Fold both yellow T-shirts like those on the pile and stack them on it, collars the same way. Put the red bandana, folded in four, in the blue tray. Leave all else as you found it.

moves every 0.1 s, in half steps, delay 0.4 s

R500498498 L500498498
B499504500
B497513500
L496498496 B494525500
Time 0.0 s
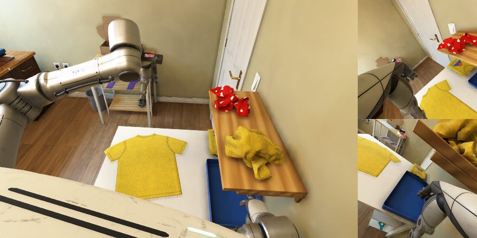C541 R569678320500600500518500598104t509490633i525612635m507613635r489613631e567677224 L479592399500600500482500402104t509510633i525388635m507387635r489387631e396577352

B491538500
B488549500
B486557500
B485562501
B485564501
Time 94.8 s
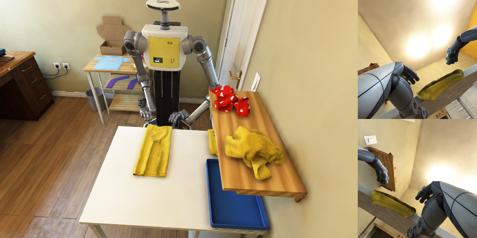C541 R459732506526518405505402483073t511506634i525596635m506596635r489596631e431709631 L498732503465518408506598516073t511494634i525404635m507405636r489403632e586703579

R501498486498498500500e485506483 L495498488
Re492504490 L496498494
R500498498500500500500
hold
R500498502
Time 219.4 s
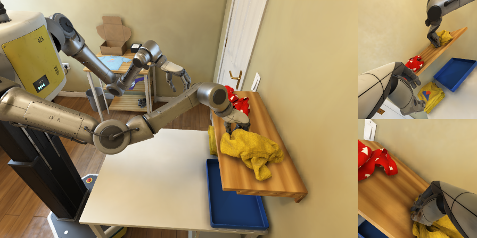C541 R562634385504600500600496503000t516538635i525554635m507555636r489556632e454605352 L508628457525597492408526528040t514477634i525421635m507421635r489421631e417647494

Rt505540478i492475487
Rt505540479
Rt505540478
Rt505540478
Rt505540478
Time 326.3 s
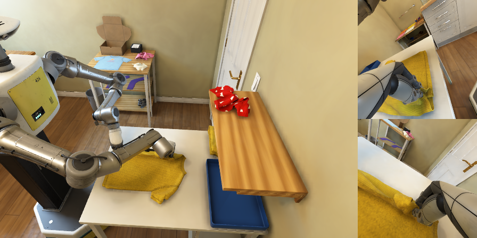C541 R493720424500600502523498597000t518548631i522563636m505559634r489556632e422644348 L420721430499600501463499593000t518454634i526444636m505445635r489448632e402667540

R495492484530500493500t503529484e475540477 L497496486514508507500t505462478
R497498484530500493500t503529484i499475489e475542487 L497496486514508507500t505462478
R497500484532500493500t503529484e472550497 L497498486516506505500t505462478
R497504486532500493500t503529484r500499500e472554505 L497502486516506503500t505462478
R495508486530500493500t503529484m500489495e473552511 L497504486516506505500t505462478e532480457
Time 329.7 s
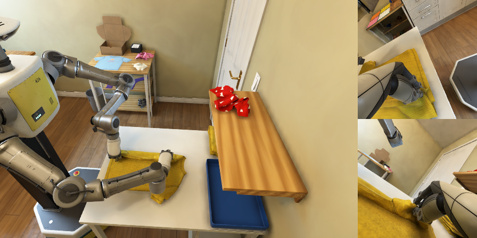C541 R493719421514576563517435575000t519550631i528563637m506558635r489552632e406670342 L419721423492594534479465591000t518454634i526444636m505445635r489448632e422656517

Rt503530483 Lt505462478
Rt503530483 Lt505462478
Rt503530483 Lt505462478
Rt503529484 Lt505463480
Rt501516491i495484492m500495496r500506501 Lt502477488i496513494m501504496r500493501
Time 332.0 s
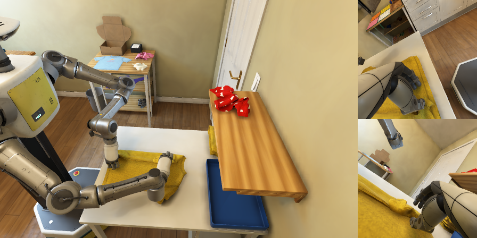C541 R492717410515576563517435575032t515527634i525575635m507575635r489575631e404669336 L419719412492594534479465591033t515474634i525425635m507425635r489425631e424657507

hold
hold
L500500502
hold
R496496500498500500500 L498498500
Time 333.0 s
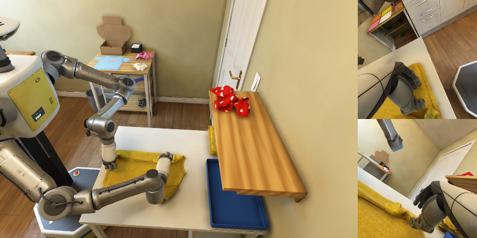C541 R492711405514577562517436575032t515527634i525575635m507575635r489575631e403666330 L418712407492594534479465591033t515474634i525425635m507425635r489425631e427654501

R494478456470492505500e517442477 L499482472486498495500
R492480450468492507500e519440479 L499486470484498495500
R492486448468492507500e515444485 L499492468482500495500
R490494446468490505500 L499496468482500495500
R490500446468486503500 L499500468484498495500
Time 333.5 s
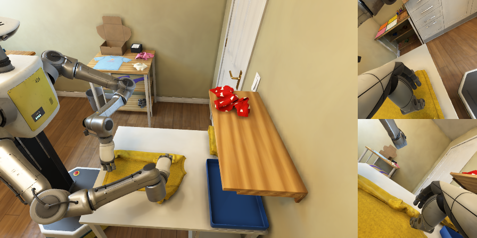C541 R491706396509588547515452586032t515527634i525575635m507575635r489575631e405657323 L419708400495597524478475594033t515474634i525425635m507425635r489425631e427654500

R490506446470484501500 L497506470486496497500
R492512450472484501500 L497510472486496497500
R492516454474486501500 L499514474486498495500
R492516460478488501500 L497516478488498495500
R491514468482490501500 L497514482492498498500
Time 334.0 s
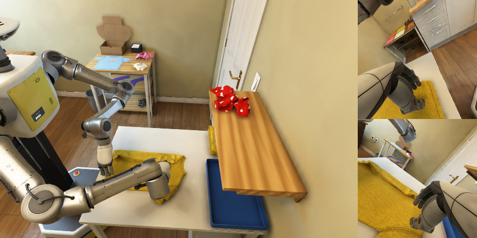C541 R489705382503597523509476597032t515527634i525575635m507575635r489575631e408644318 L419707392498599512476488596033t515474634i525425635m507425635r489425631e424659498

R493512474486494501500 L497512488494498498500
hold
L498500500
R498498502
hold
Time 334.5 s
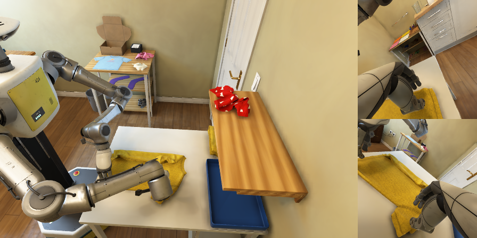C541 R487710368500600502497498600032t515527634i525575635m507575635r489575631e409640318 L419711384500600501474499596033t515474634i525425635m507425635r489425631e420667496

hold
hold
R498496504 L498498504
hold
R498498504
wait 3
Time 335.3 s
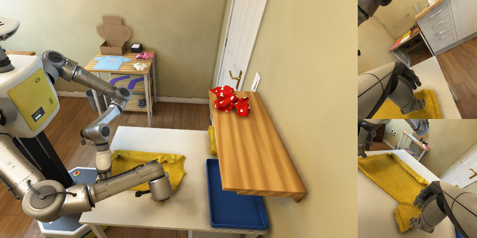C541 R487711367500600500497500600032t515527634i525575635m507575635r489575631e410640318 L419712383500600500474500596033t515474634i525425635m507425635r489425631e419668496

R496498500500504500500 L498500500500504500500
R494500498500508500500 L496504498498506500500
R492504496500512500500 L496508496498510500500
R492508496500516500500e489502487 L496512496500514500500
R492514496500520500500e487502485 L496516496500516500500
R492518496500522498500 L496518496500516500500
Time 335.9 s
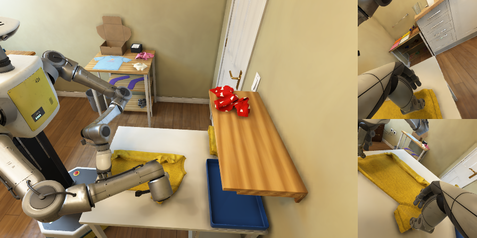C541 R487711367500600500497500600032t515527634i525575635m507575635r489575631e410640318 L419712384500600500474500597033t515474634i525425635m507425635r489425631e419668496

R492524494500522498500 L496522496500516502500
R494526496500522500500 L496524498500516502500
R494526498500516500500 L496524500498512500500
R494528500500510500500 L496524500
R496526500 L496522502
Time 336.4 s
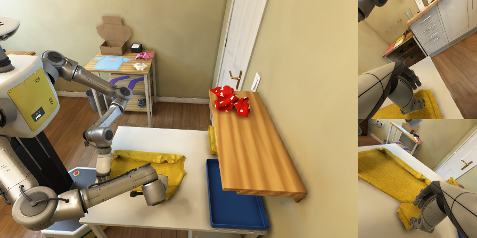C541 R486715365500600500515500599032t515527634i525575635m507575635r489575631e406641313 L419716382500600500488500599033t515474634i525425635m507425635r489425631e420666495

R496520500 L496518502
R498510502
hold
R498498502t500503500i500499500m500499500r500497500 Lt500499500r500501500
Rt500509498i499496499m500498499r500495500 Lt500492499i500503500m500502500r500505500
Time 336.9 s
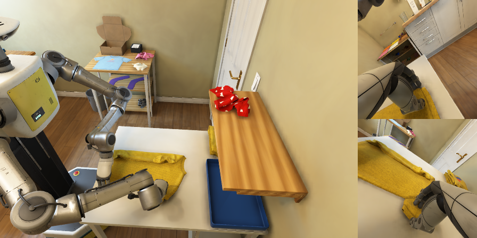C541 R485722364500600500525500597032t515527634i525575635m507575635r489575631e403645312 L418723381500600499495500600033t515474634i525425635m507425635r489425631e420667494

Rt501514497i499493498m500496499 Lt501485497i499507499m500504499
Rt500509498i500494499r500496500 Lt501484496i499509498m500505499r500504500
Rt499502500i500498500 Lt499507501i500497500m500498500r500496500
Rt499497501m500499501r500497500 Lt498512503m500497501
Rt499496502i500501501 Li501494502
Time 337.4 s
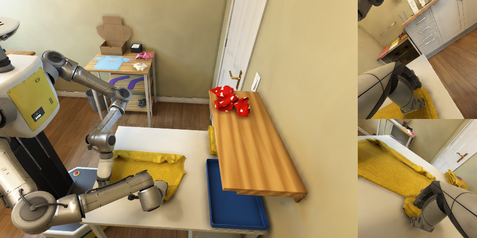C541 R485723364500600500525500597028t515530633i525573635m507574635r489573631e403646312 L418724381500600499494501600030t515472634i525426635m507425635r489426631e419668494

Rt499496501i500501501r500498500
R498500502t499497501r500498500 L498502502
R498502502m500499500r500498500 L498504502
R498504504 L498504502
R498504502t500499500 L500504502
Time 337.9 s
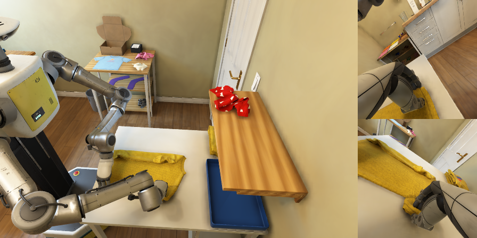C541 R485723364500600500525500597019t516535633i524569635m507571635r489568631e403646312 L418724381500600499494501600031t515472634i525425635m507426635r489425631e419668494

R498504502r500499500 L498504502
R498506500 L498504502
Lt500501500
hold
R498504500498500500500
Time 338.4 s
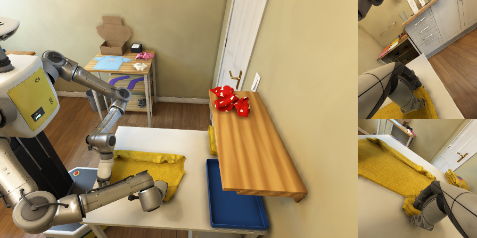C541 R485724364500600500525500597021t516532634i524569635m507570635r489566631e403647313 L418725381500600499494501600031t515473634i525426636m507426635r489425631e419668494

Lm500499500
hold
hold
Rt500506499i500498500m500500501 Lt500498500i500504500m500503500r500503500
R498504504t502519494i499491497m500496499 L500502506t501496500i500506500m500505500r500505500
R498504506t503531487i498483494m499492497 L500504508i500506500r500505500
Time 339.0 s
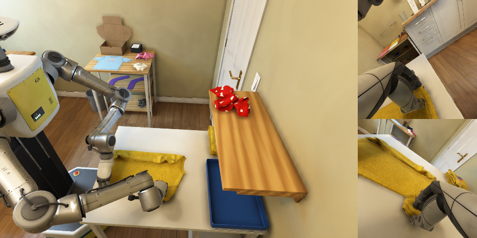C541 R485725364500600500524500597021t516532634i524569635m507569634r489565631e403647313 L418725381500600500495500600031t515473634i525426636m507425635r489425631e419668494

R500504506t503532485i498481493m499490497r500499500 L500504508t501496500i500506500m500505500r500505500
R500502506t502523488 L498502510t501496500i500506499m500505500r500505500
R500502508t502524488r500498500 L498504510i500506499r500505500
R500502508t502525487i498482493m500493498r500497500 L498504508t500497500i500506500m500505500r500505500
R500504510t502526487m500492498r500497500 L498504508t500497500m500504500r500505500
R500504510t503526486i498481492r500497500 L498506510i500504500m500505500r500505500
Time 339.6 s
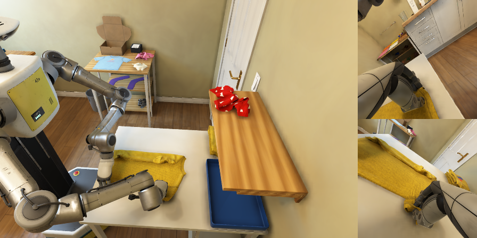C541 R485725365500600500525500597000t518547630i523562633m506563632r489564631e403647313 L418725382500600500494500600020t515469634i525433636m507431635r489431631e419668495

R500504508t503527486i499480492m500492497 L498506510t500497501i500506500m500505501r500506500
R498504508t503527486r500498500 L498504510t500498501i500506500m500505500r500506500
Rt503528486m500492497 Lt500497501i500507499m500505500r500506500
R496506504t503528485i497480491r500498500 Lt501496500i499506498m500506500r500506500
Rt503528485m500491496 Lt501495500r500505500
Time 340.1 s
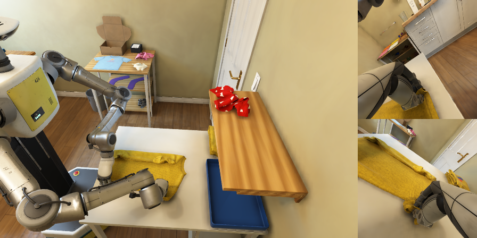C541 R486725367500600500525500597000t518547630i522563634m506560633r489560631e404647314 L418725384500600499495501600007t516463634i525441636m507439635r489439632e419668497

Rt503528485i494480491r500498500 Lt500497500m500506500
Rt503528485i492483493m500490496 Lt502485495i498509497m499504497
Rt503528485i494481492 Lt504470487i495518492m499509494
Rt503529484i499478490 L500508504t506457477i493525487m499513492
Rt503529484i495478490r500499500 Lt506458478
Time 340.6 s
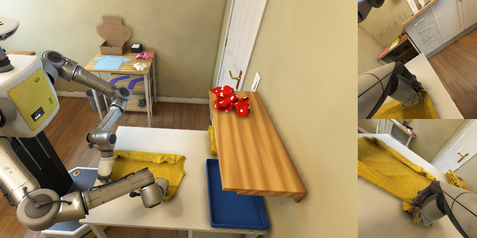C541 R486725368500600500525500597000t519548630i530559634m506560633r489558631e404647315 L418724384500600499495501600000t517461635i525445636m507444636r489448632e419668498

Rt503529484m499490496 Lt506459478
Rt503529484 Lt506459478
Rt503529484i491483492m499489496r500499500 Lt506459478
Rt503529484 Lt506459478
Rt503529484r500499500 Lt506459478
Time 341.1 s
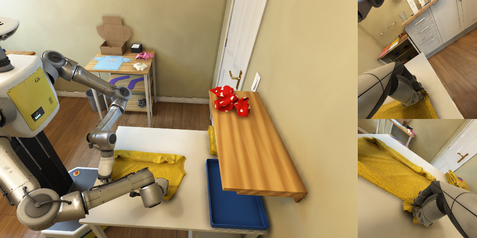C541 R486725368500600500525500597000t518549631i527560635m507560634r489557631e404647315 L418725385500600499494501600000t517459635i526446636m509445636r489448632e419668498

Rt503529484i494479490 Lt506459478
Rt503529484i495478490r500499500 Lt506459478
Rt503529484 Lt506459478
Rt503529483i495477489m500489495 Lt506459478
Rt503530483 Lt506459478
Rt503530483 Lt506459478
R500502500t503530483 L498502502t506459478
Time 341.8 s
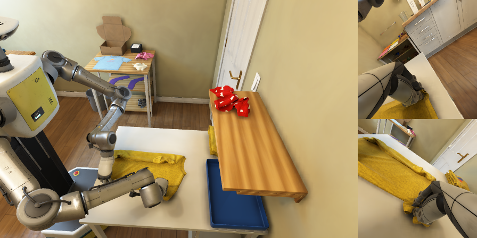C541 R486724368500600500525500597000t519550631i526561635m505559635r489555631e404647315 L418725385500600499494501600000t517459634i526446636m509445636r489448632e419668498

R500494502t503530483r500499500 L498498504t506459478
R500488504t503530483 L498494504t506459478
R498480506498500500500t503530483 L498490506498500500500t506459478
R496472510496500500500t503530483i497475488 L496488506496500500500t506459478
R497470514496500500500t503530483 L496486508496500500500t506459478
R499470516496500500500t503530483 L498486508496500500500t506459478
R499470516496500502500t503530483 L500486510494500500500t506459478
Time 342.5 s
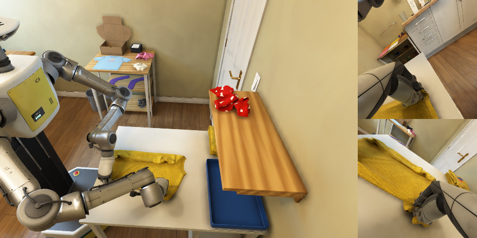C541 R486724368500600500525500597000t519549631i524562636m505558635r489554631e404647314 L418724385500600500494500600000t517459634i526446636m509445636r489448632e419668498

R499468520494500502500t503530483 L499486512492500500500t506459478
R499466526492498502500t503530483 L499484514492500500500t506459478
R499468530492498502500t503530483 L497484516490500500500t506459478
R498470534492498502500t503530483 L497486518488500499500t506459478
R498474536490500502500t503530483 L497490520488500499500t506459478
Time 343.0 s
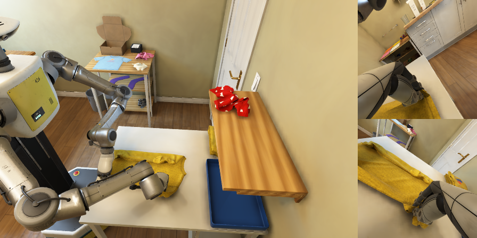C541 R486717370499600497525503597000t519549631i525562636m505558635r489554631e405643314 L418721386500600496494504600000t517459634i526446636m509445636r489448632e419668501

R498476538490498502500t503530483 L499490520486500497500t506459478
R500480542488498501500t503530483e529482533 L499492522486500497500t506459478
R500482544488498503500t503530483e528484537 L499492522484500499500t506459478
R500488544488498503500t503530483e530486541 L497494522484500499500t506459478
R500492546488498503500t503530483 L499498524484500499500t506459478
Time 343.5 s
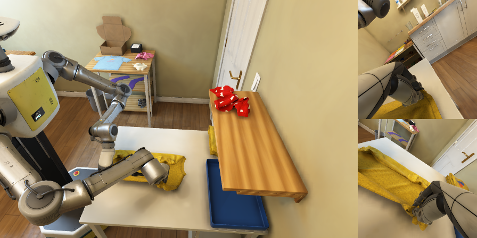C541 R486710377498599490523510597000t519549631i525562636m505558635r489554631e409638316 L418718389500599487494513599000t517459634i526446636m509445636r489448632e416669509

R498498546486498501500t503530483 L497500524484500499500t506459478
R498502544488498501500t503530483 L497500524484500499500t506459478
R498508542488498501500t503530483 L497504522484500499500t506459478
R500512540488498501500t503530483 L499506520486500499500t506459478
R500516538490498502500t503530483 L499508520488500499500t506459478
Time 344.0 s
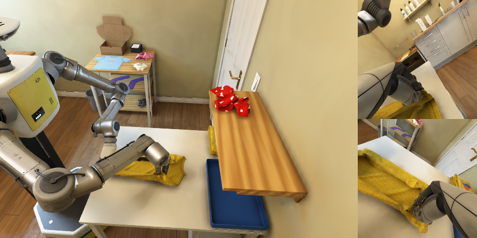C541 R487706388495598479521522595000t519549631i525562636m505558635r489554631e416634325 L418716394501596473495527596000t517459634i526446636m509445636r489449632e410673519

R500518534492498502500t503530483 L497508518488500499500t506459478
R497520528492500502500t503530483 L497508514488500497500t506459478
R497522526492500502500t503530483 L497510512490500500500t506459478
R499522522494500500500t503530483 L498510510492500500500t506459478
R499522518494498500500t503530483 L498510510494500500500t506459478
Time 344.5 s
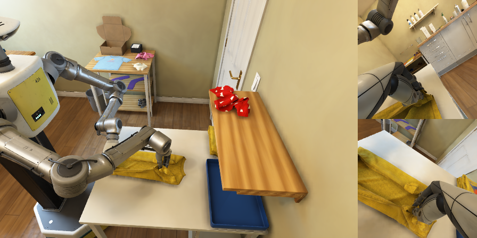C541 R487709398494595468519532593000t519550631i525562636m505558635r489554631e421634336 L418717400502592461495539592000t517459634i526446636m509445636r489449632e403675528

R497522514t503530483 L498510508494500500500t506459478
R497520512496498500500t503530483 L500508506t505459478
R498518508t503530483 L498508504498500500500t505459478
R498516506498500500500t503530483 L498506502498500500500t505459478
R498514504t503530483 L498506500t505459478
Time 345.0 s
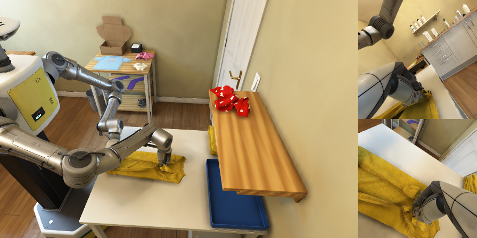C541 R487715404492592462518539590000t519550631i525562636m505558635r489554631e424637345 L418719403502588453495547588000t517459634i526446636m509445636r489449632e399677533

R498510504t503530483 L498504500498500500500t505459478
R498506502t503530483 Lt505459478
Rt503530483 Lt505459478
Rt503530483 Lt505459478
Rt503530483 Lt505459478
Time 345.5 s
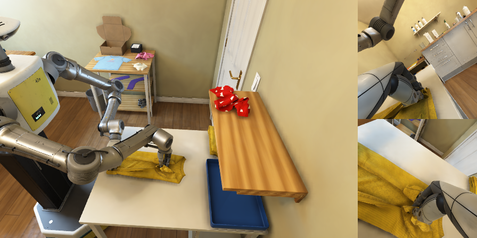C541 R487719407492591460517541590000t519550631i525562636m505558635r489554631e424640350 L418721404502587451495549587000t517459634i526446636m509445636r489449632e397677534

Rt503530483 Lt505459478
Rt503530483 Lt505459478
Rt503530483 Lt505459478
R498498496t503530483 L498500498t505459478
Rt503530483 Lt505459478
Rt503530483 Lt505459478
Rt503530483 Lt505459478
Rt503530483 Lt505459478
R496496502t503530483 L498498498t505459478
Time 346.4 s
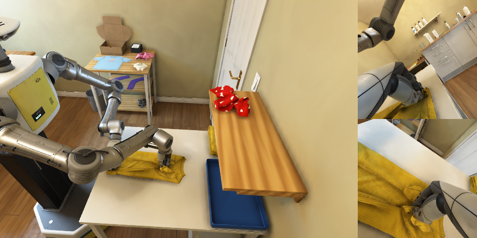C541 R487721407492591460517541590000t519550631i525562636m505558635r489554631e424640350 L418722404502587450495550587000t517459634i526446636m509445636r489449632e397678534

R498496504t503530483 Lt505459478
R500494508t503530483 L498496498t505459478
R500494510t503530483 L498496498t505459478
R499494512t503530483 L498496496t505459478
R499494512t503530483 L496496496t505459478
R499494512t503530483 L496496496t505459478
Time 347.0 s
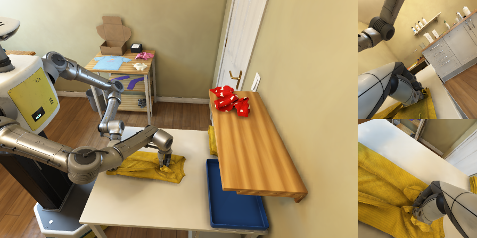C541 R487721407492591460517541590000t519550631i525562636m505558635r489554631e424640350 L418722403502587450495550587000t517459634i526446636m509445636r489449632e397678534

R500494510t503530483 Lt505459478
Rt503530483 L498498498t505459478
R498496502t503530483 L498498498t505459478
Rt503530483 Lt505459478
Rt503530483 Lt505459478
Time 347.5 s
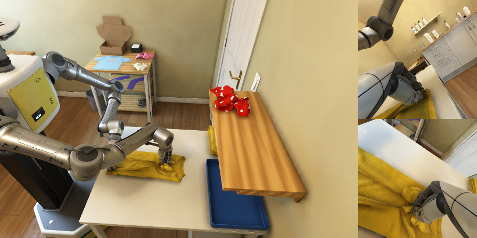C541 R488719410492591460517541590000t519550631i525562636m505558635r489554631e425640353 L418721402502587450495550587000t517459634i526446636m509445636r489449632e397678533

R498498500t503530483 Lt505459478
Rt503530483 Lt505459478
Rt503527485i496477489m501491495r500501500 Lt505463481i493522489m497511494r500498500
Rt500510494i498490495m501500498r499509501 Lt502480491i498505497m498501497r500491500
Rt497487501i498506499m501511500r500518500 Lt499504499i499488500m498487500r500481500
Rt496477503i498514500m500515501r500515500 L498500502t498515500i499485500m498482500r500479500
R498496500t496475503i498514500m500515501r500509499 L498498504t497519501i499482499m498483500
Rt497485502i500509501m500508501r500506500 L498498506t498514501
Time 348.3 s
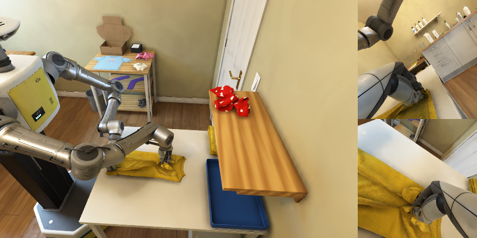C541 R488719411492591460517541590000t519550631i525562636m505558635r489554631e425640354 L418721402502587450495550587000t517459634i526446636m509445636r489449632e397678533

R498494502t499496500m500502500 L498496508t499504500i500494500m500497500
R498494504i500499500 L498496510
R498492506i500499500e505492512 L498496510m500501500
R498492506r500501500 L499496512i500501500m500501500
R498490508 L499496516
